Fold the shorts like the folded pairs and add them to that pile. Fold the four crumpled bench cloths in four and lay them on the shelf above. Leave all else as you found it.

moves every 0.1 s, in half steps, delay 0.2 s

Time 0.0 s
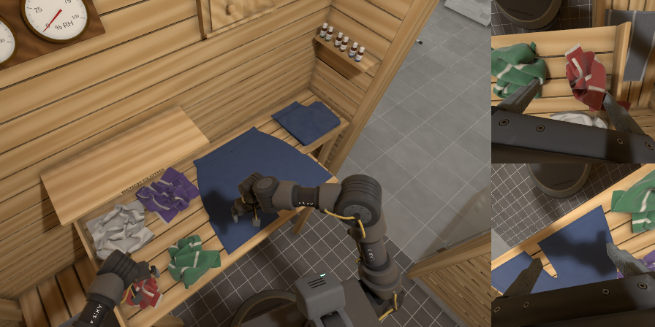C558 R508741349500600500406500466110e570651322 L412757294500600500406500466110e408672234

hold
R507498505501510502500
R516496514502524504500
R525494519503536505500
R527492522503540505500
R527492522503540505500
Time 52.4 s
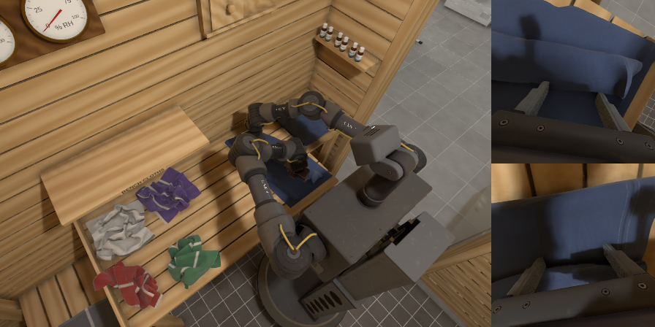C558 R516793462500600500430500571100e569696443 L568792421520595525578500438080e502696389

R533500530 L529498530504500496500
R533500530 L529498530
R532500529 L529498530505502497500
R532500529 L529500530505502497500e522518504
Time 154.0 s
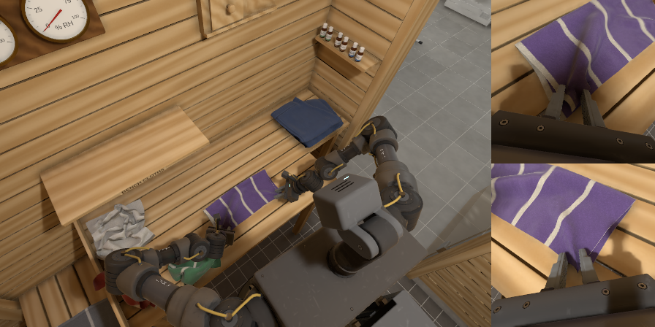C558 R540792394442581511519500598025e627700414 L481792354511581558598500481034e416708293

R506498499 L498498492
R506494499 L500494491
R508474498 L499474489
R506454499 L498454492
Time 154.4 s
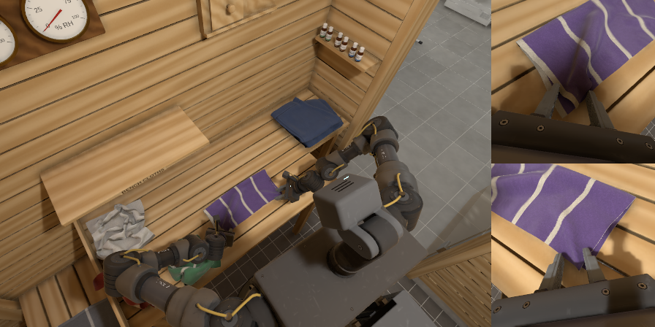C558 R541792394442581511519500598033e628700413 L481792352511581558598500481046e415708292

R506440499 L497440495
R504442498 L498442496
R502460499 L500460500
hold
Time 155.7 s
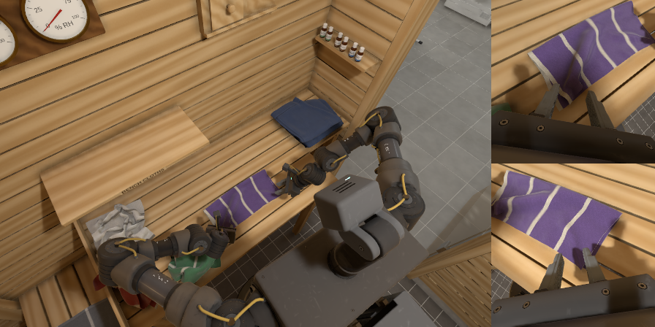C558 R538778395446583512524502597039e624689417 L483778352508581558599500487046e415696300

R442490518489528479503 L530490525498472501500
R442494514487528479500 L530492528498470501500e628454626
R443498511487528479503 L528496529498468501500e633462610
R442500509487528479500 L530498529498468501500e631470591
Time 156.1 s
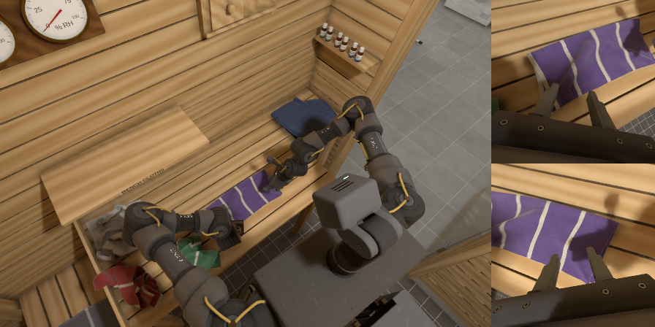C558 R527776400460591513541505591047e601680420 L488775357498582557600499505049e431688324

R443502506487526479500 L532500529496470502500e620474570
R442504500488526481500 L535504529496472502500e607484552
R441510498489524483500 L535510529498472501500e588500537
R442520496489524483500 L538520530498474501500e577518524
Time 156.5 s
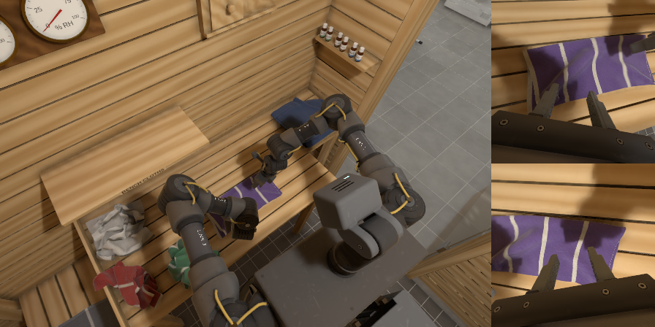C558 R515776402475596511558506581050e580677417 L494775362486583555597499526049e455682341

R444528495489522483500 L538528530498474501503e570526519
R447534493492522484500 L539534528497476499500e563528513
R448538490493520486500 L537536529499478498500e555532508
R452542488493520486500 L537540529500480500500
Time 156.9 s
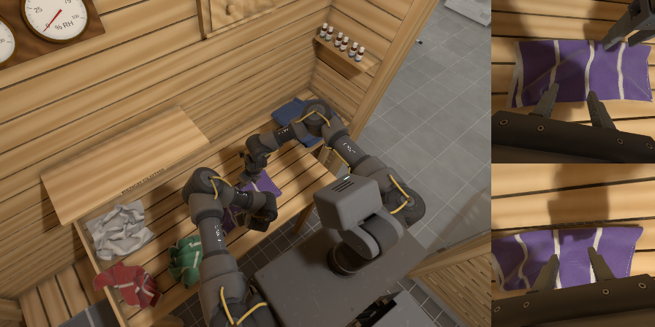C558 R504780401488599506571504570050e563679410 L502778368476583550590500543049e471684347

R456540488491518487500 L533540526500480500500
R471526492 L521526516
L510510506
L503500501500500500500
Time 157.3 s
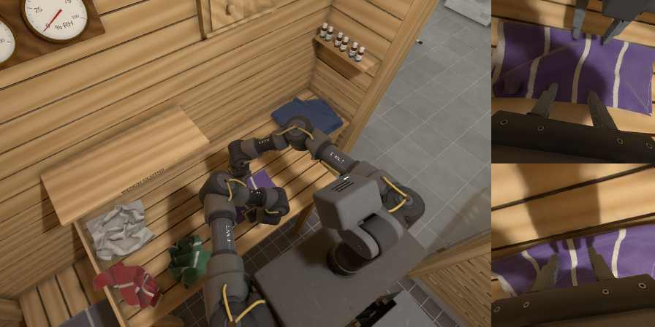C558 R494788399499600501581501559050e548687400 L509786374469584545583500556052e483691348

hold
hold
R500508500 L500508500
R500516500 L500516500
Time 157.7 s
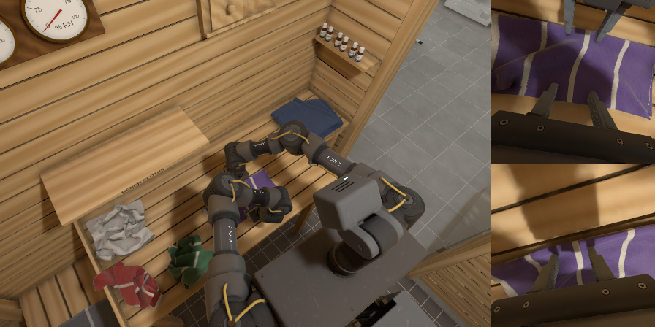C558 R493789399500600500581500558050e546688398 L510787375468584545582500558052e484692348

R500520500 L499520498
R500520500 L500520500
R499520498 L500520500
R499520498 L500520500
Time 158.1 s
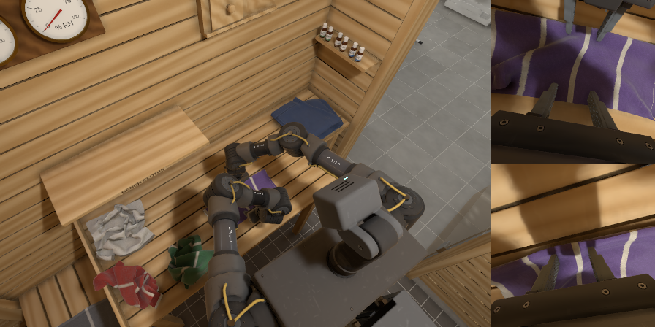C558 R493791399500600500581500558050e545690397 L510790375469584545582500557052e484694347

R500512500
R502506499500502500503 L499504498500500500497
R500506500500502500495 L498506501500500500490
L498506501499500498490
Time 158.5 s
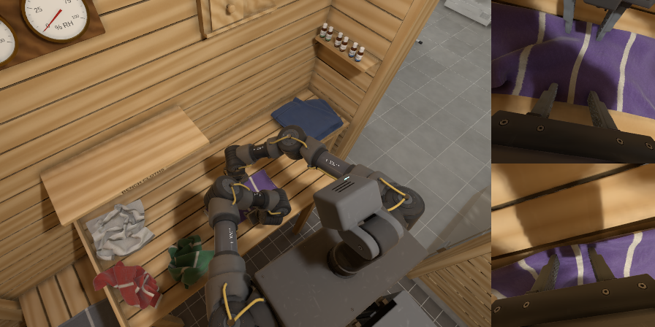C558 R493794399500600500581500558050e545692396 L510793375468584545582500557052e485697347

R500506500 L498504501499500498494
L498506501499500498503
hold
hold
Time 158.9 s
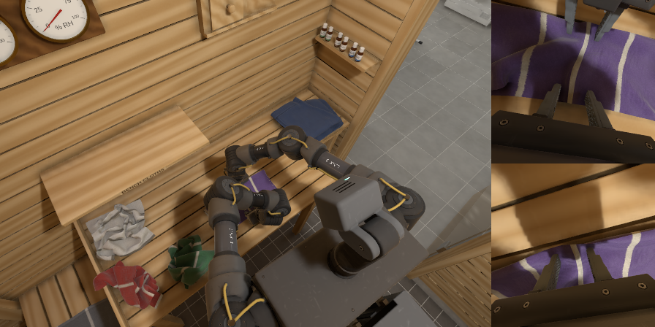C558 R493794399500600500582500557045e545693396 L510793375469584545582500557043e484697347

R501506502499500498492 L498504501498500501492
hold
hold
hold
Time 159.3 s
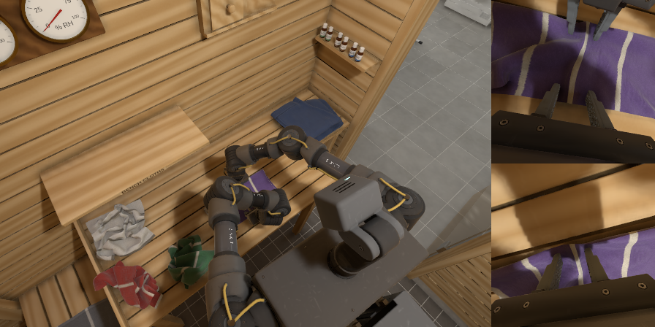C558 R493794399500600500582500557038e545693396 L510793375469584545582500557045e485697347

R501504502500500500494 L498504501499498498493
hold
hold
L498504501500500500500
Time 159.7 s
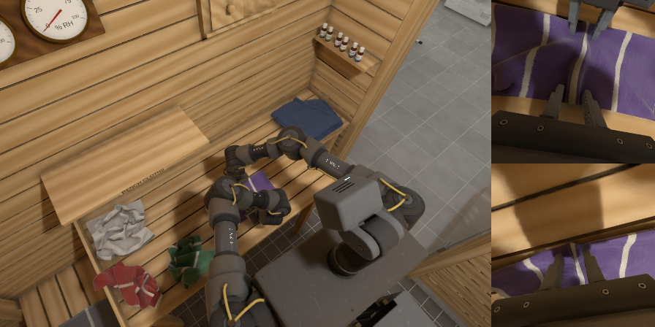C558 R493794399500600500582500557032e544693396 L510793375468584545582500557031e485697347

R499504503500500500493 L498504501500500500494
hold
hold
hold
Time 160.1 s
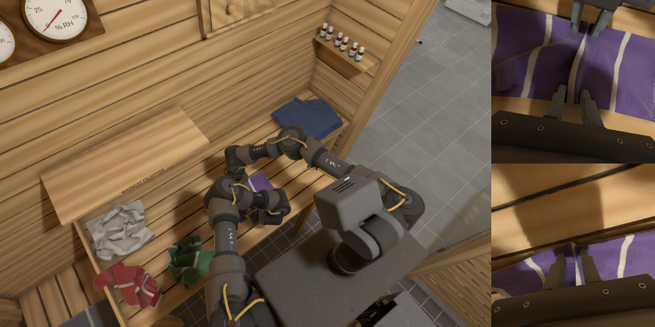C558 R493794399500600500582500558025e544693396 L510793375468584545582500558025e484697347

R501504502500500500493 L499504503500500500493
hold
hold
hold
R501504502499500498493 L498504501499500498493
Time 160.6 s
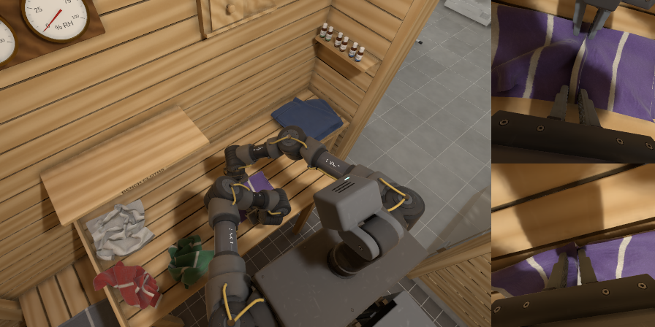C558 R492794399500600500582500558019e545692396 L510793375468584545582500558019e485697347

hold
R500504504
hold
R502504504502500499495 L499504503500500500493
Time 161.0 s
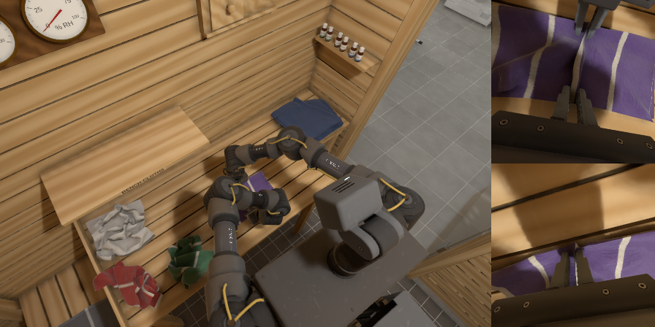C558 R492794399500600500582500558012e544693395 L510793375469584545582500558013e484697347

L497504504500500500493
R501504502500500500503 L499504503500500500497
hold
R501504502500500500495 L498504501498500501494
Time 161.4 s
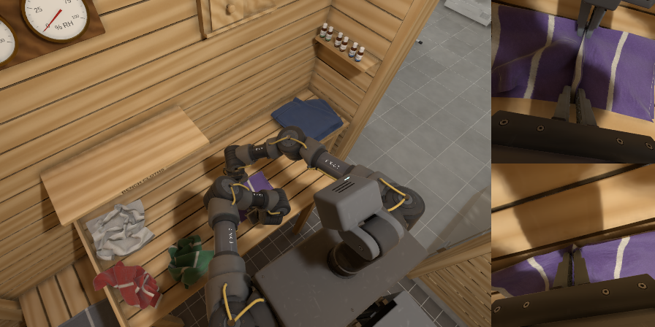C558 R493794399500600500582500558005e544692395 L510793375469584545582500558012e484697347

hold
R498504501
hold
hold
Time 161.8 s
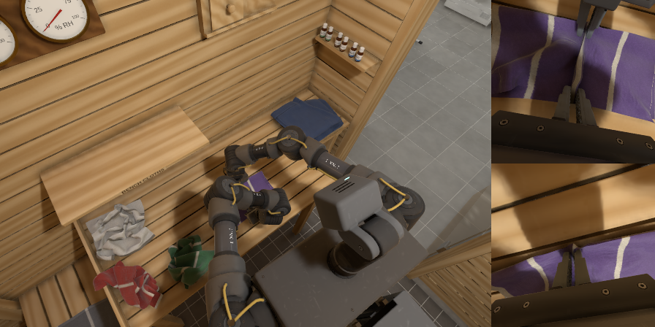C558 R493794399500600500582500558002e544692395 L510793375468584545582501557011e484697347

hold
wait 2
R501482502500502500500 L500482500499502498500
R501462502500504500500 L501462497
R501446502 L501446497500504500500
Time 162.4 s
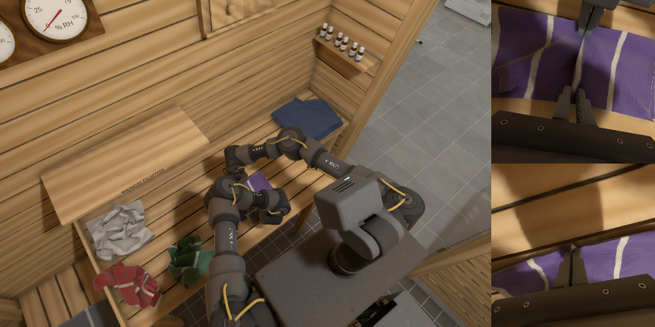C558 R492794399500600500582500558002e544693395 L510793375468584545582501557011e485697347

R504444498500504500500 L504444494
R506442499500504500500 L504442494500504500500e505440511
R506444499500506500500 L501444493500506500500e510430511
R504442500500512500500 L497442495500512500500e498432505
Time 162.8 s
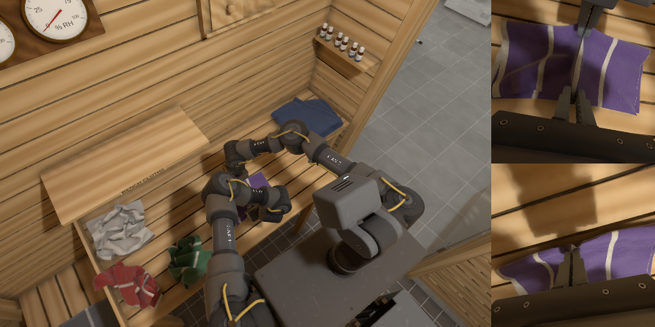C558 R493786399500600500583500556002e546686398 L510784375470584545583500556011e483690348

R506442499500518500500 L496442493500518500500e480442501
R510438497500526500500e517456516 L492438493500526500500e466434499
R512436496500534500500e518448513 L487438488500532500500e463420494
R516436496500538500500e518444513 L481436485500536500500e448416486
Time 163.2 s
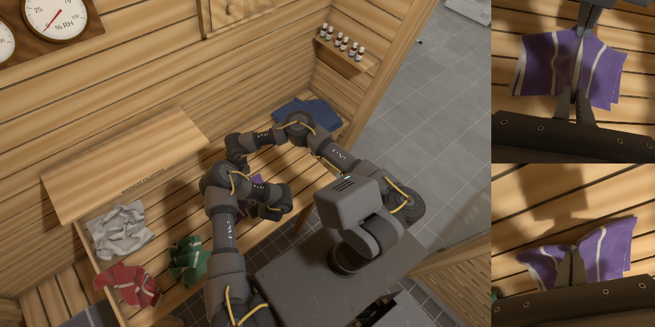C558 R494774399500600500587500550002e549679402 L510773374473584548587500549011e482677349

R518436496500538500500e519442511 L477438480500538500500e428430478
R520438495500538500500e518442509 L474438479500538500500e412442468
R519440493497538499500e520448508 L471440479500538500500e402454460
R517444489497538499500e518452504 L472442480500538500500e391474452
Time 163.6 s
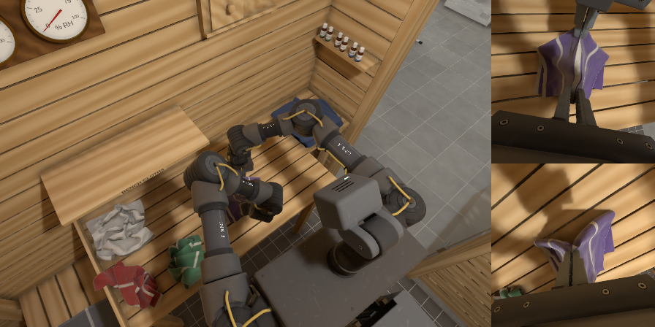C558 R497762399500600501596500527002e553668404 L506760371485584553596500527011e472662347

R514446488500538500500e514452502 L475448481500538500500
R510454488502538504500e514460502 L479454484502538504500
R507460487503538505500e517462503 L480458488503538505500
R507464487504536507500e516464501 L480464492503538505500
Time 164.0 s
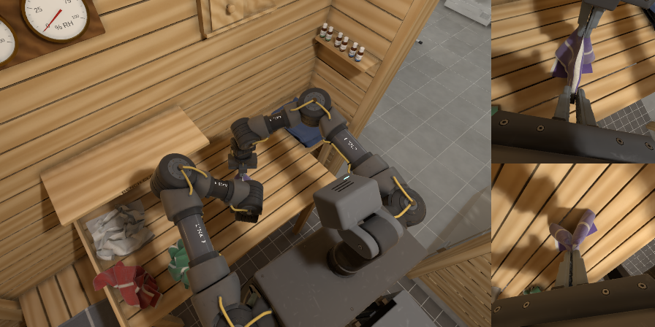C558 R500750397500600500600500502002e556658406 L501749367499584555600500502011e452655338

R508464489504536507500e516466501 L479466495503538505500
R505466488503538505500 L476466496504538507500
R504466485501538506500 L474466497504538507500
R505466484504538507500e509470496 L472466498504538507500
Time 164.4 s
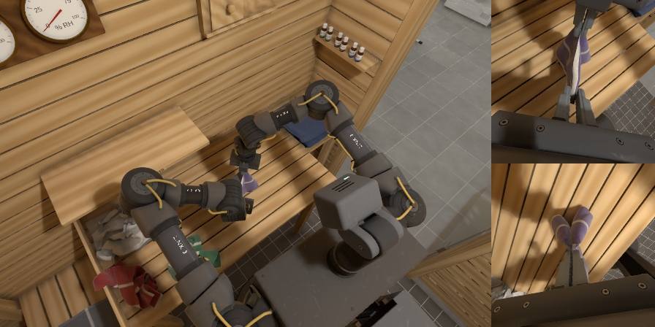C558 R502743394496600503597505477002e560651406 L497741365510583555597504476011e435654326

R507466483504536507500e506460490 L471466501503538505500
R508466480503538505500e506462490 L470466502503538505500
R508468480501538506500e505474493 L468468503504536507500
R506468481504538507500e504476494 L469468505504536507500
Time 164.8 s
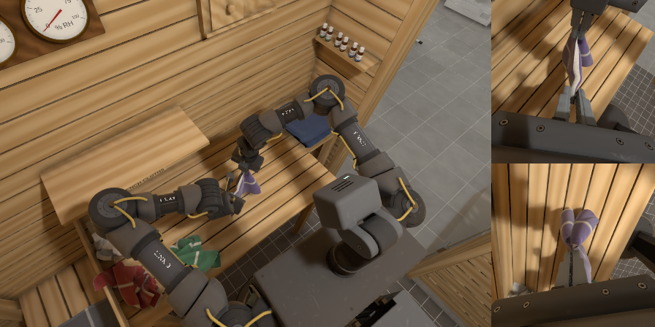C558 R503736391492599507588510453002e562645405 L492734365520582553587509452011e422655313

R506470481504536507500e500468487 L467470505504538507500
R505470479504536507500e496458479 L467470505503538505500
R504472478503534505500e496462479 L466472504503536505500
R504480485502524504500e496478488 L477480503502522504500
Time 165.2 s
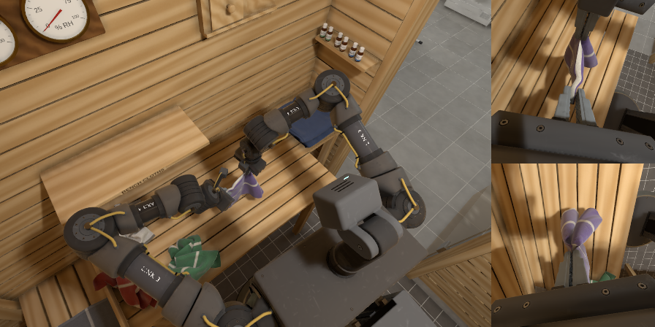C558 R504730388490599511572515432002e562639404 L485728366529582549572514432011e414655301

hold
L501498502501502502500
R502502504
L500500500
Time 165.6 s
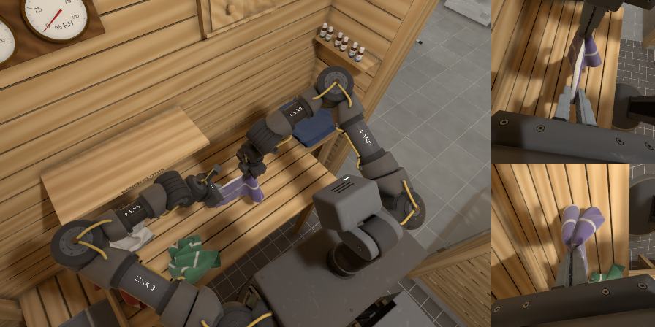C558 R504725384489598514559518421002e562634401 L480724366535582544559517421011e411654295

hold
hold
hold
R500500500 L499502498
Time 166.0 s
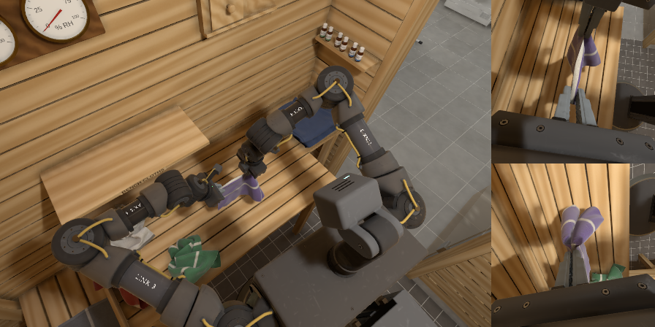C558 R505726385489598514559518421002e562634401 L481724366535583544559518421011e411654295

hold
hold
hold
hold
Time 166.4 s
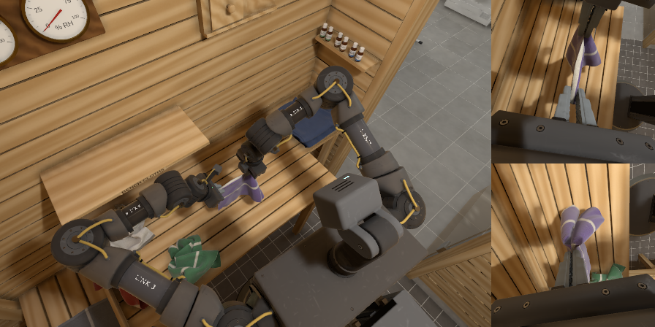C558 R504726384489598514559518422002e561634401 L480724366535583544559517421011e411654295

hold
hold
hold
hold
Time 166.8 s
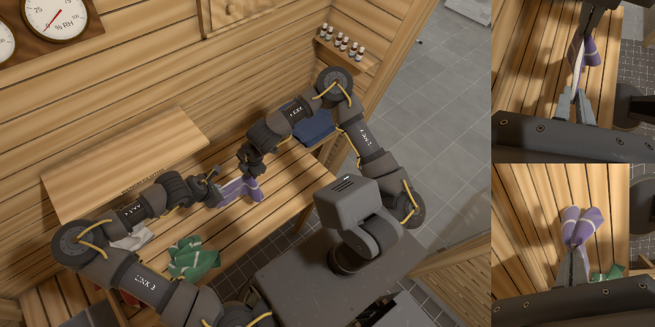C558 R504726384489598514559518422002e561634401 L480724366535582545559518421011e411654295

hold
hold
hold
hold
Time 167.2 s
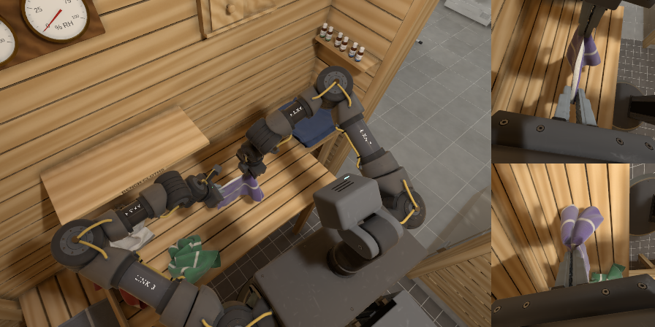C558 R504726384489598514559518422002e561634401 L480724366535583545559518421011e411654295

hold
hold
hold
hold
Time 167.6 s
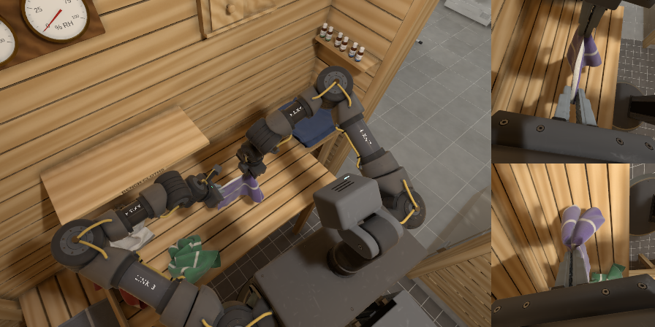C558 R504726384489598514559518422002e561634401 L480724366535583545559518421011e411654295

hold
hold
R492466497511500508500 L490468498511500508500
R482432496521500516500 L482434496521500516500
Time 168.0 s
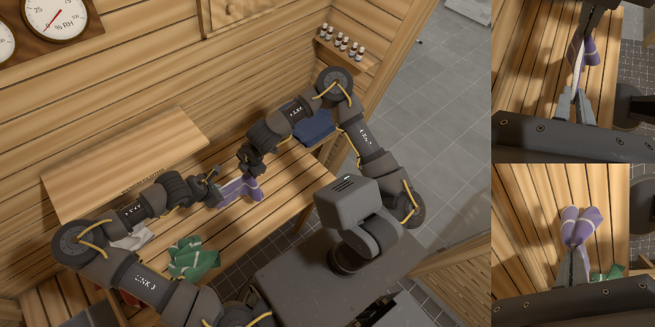C558 R504726384489598514559518422002e561634401 L480724366535583545559518421011e411654295

R479412493529500521500e505414448 L478412491529500521500
R479412490530500523500e504410437 L479412488530500523500
R479414493530500523500e503420440 L477414494530500523500
R477414498529500521500e502436445 L475414499528498524500
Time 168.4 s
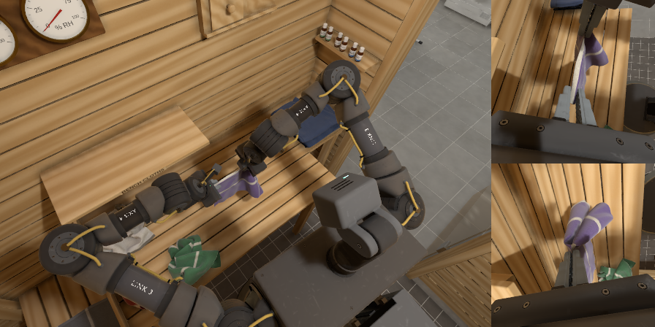C558 R501713384479594528557535425002e562625396 L477712366526578556556535425011e411648290

R474418502529500521500e501438439 L474418502527498522500
R474418502529500521500e503432425 L473418500527500522500
R474416497529500521500e505436426 L472416498528500520500
R473414496525500519500e504450437 L471414496525500519500
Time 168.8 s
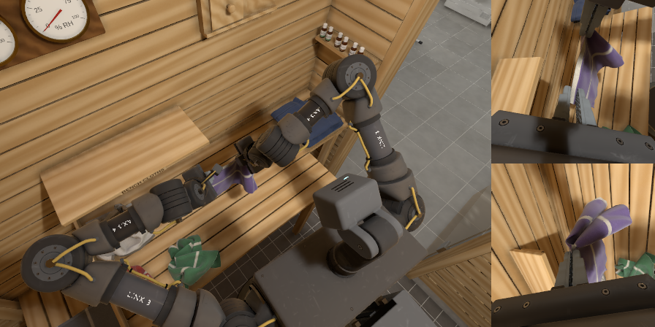C558 R496697383466582545550557434002e562611384 L472695365515569571550557434011e412637283

R469414500522500518500e506462450 L470416502522500518500
R465416511521500516500 L465416511521500516500
R462420517521500516500 L462418517521500516500
R460422518521500516500 L458420519521500516500e498492461
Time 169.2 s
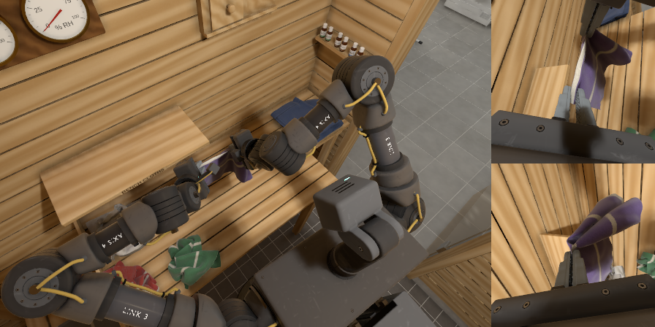C558 R490680383456569558542573445002e564600371 L466678365507558581541573445011e412631275

R455422522522500518500 L454424521521500516500
R453426526522500518500 L452428524522500518500
R449438532525500519500 L449440532525498519500
R446456540522500518500e474508484 L446456540524498517500
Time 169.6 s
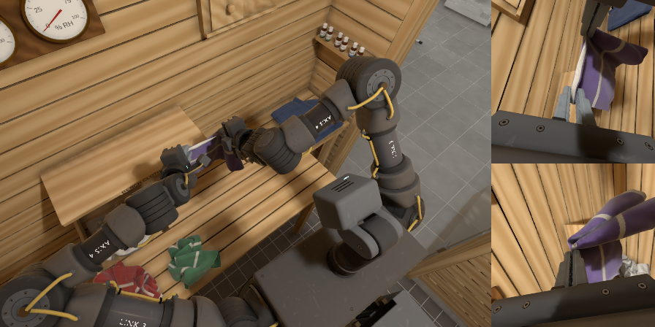C558 R482664387449554567533584457002e564597365 L458663369501546589532584456011e411630267

R446476545518500513500 L445474546517500512500
R448486548512500510500 L447486547511500508500
R453492548507500505500 L452492547507500505500
R454494547504500504500 L454492547506500504500
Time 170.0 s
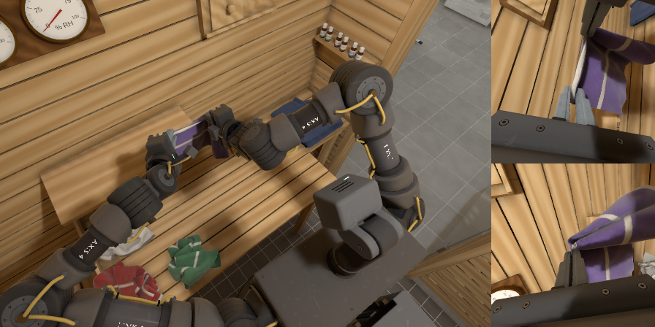C558 R472656395445540574524592469002e559598362 L447655377497533594524592468010e409635265

R457494548504500504500 L455494549504500503500e496518518
R456496551504498504500 L455494549504500503500e497514517
R456498551504498504500 L455496549504500504500e498512519
R457500553504500503500 L456496551506500504500
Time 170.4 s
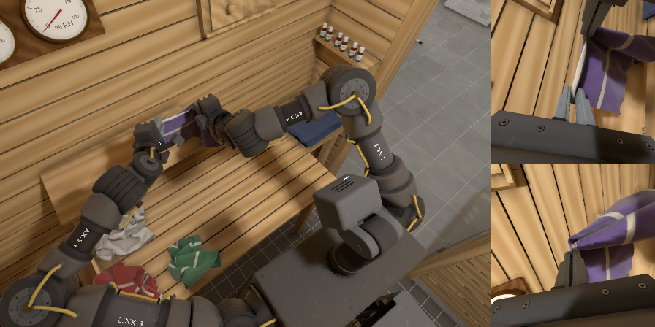C558 R462655405444535575521594472002e555603366 L438654387496530595521593471010e407641268

R457500553504500503500 L456498551
R460500549504500503500 L462498548504500503500
R474500533 L475498530
L490500512
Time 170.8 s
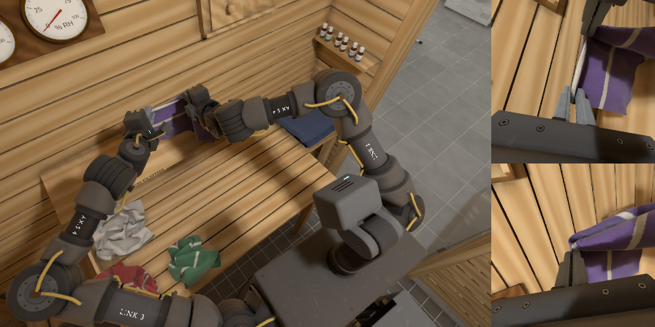C558 R454654415443532576520595474002e550609370 L429653397496527596519595474010e407643273

hold
hold
hold
L500500500
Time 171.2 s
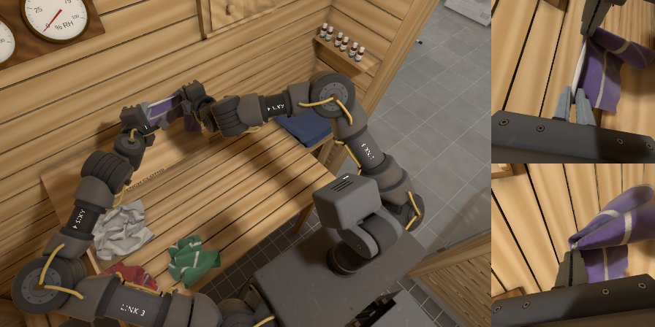C558 R451654418443531576519595475002e549611371 L427653400496526596518595475010e407644275

hold
R500502504 L502500504
hold
hold
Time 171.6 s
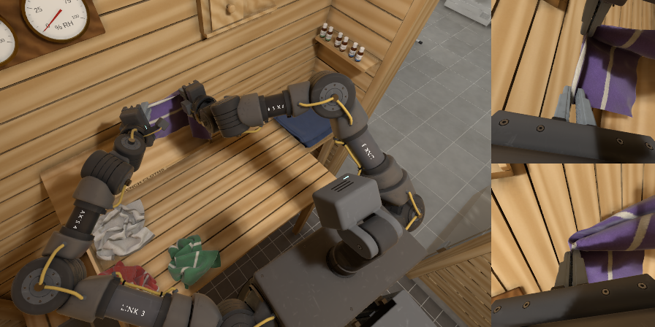C558 R451655418443532576519595475002e549611371 L427653400496526596518595475010e407644275

hold
hold
hold
hold
